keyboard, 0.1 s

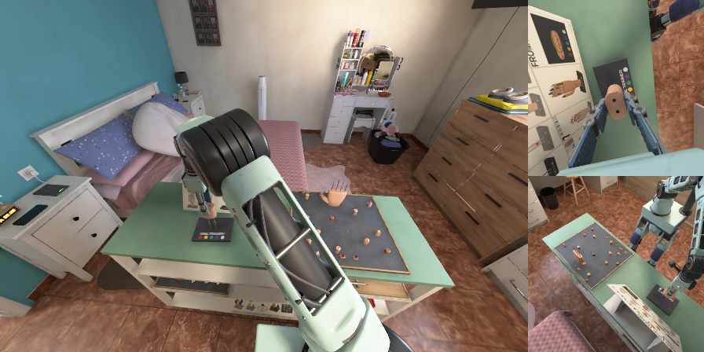R -226 556 470, 0 100 -1, -1 -1 -100, 36. Base. Camera 1543, 0 65 76, 100 0 0

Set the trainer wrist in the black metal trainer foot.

> f6 s1 x9
